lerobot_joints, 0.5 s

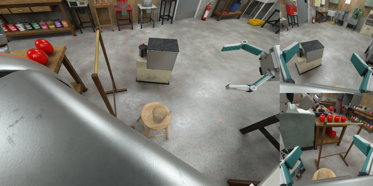R joints 62 31 -43 84 -81 99 -115, 532 -57 1124, -33 91 -24, 84 40 37, 144. L joints 8 69 55 123 -120 93 -19, 473 521 1338, 95 -21 -23, -23 -97 -4, 144. Torso joints 284. Camera 112 40 1362, 51 32 -79, 53 -85 0
{"right_j1.pos": 62.4, "right_j2.pos": 30.7, "right_j3.pos": -42.9, "right_j4.pos": 83.8, "right_j5.pos": -80.8, "right_j6.pos": 98.8, "right_j7.pos": -114.5, "right_grip.pos": 100, "left_j1.pos": 8.1, "left_j2.pos": 69.3, "left_j3.pos": 54.9, "left_j4.pos": 123.2, "left_j5.pos": -120.4, "left_j6.pos": 92.6, "left_j7.pos": -19.2, "left_grip.pos": 100, "t1.pos": 284.0}

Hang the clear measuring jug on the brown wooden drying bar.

{"right_j1.pos": 62.6, "right_j2.pos": 31.6, "right_j3.pos": -46.3, "right_j4.pos": 82.6, "right_j5.pos": -77.8, "right_j6.pos": 97.1, "right_j7.pos": -116.2, "right_grip.pos": 100, "left_j1.pos": 6.6, "left_j2.pos": 68.3, "left_j3.pos": 54.5, "left_j4.pos": 123.7, "left_j5.pos": -120.9, "left_j6.pos": 91.7, "left_j7.pos": -19.2, "left_grip.pos": 100, "t1.pos": 299.5}
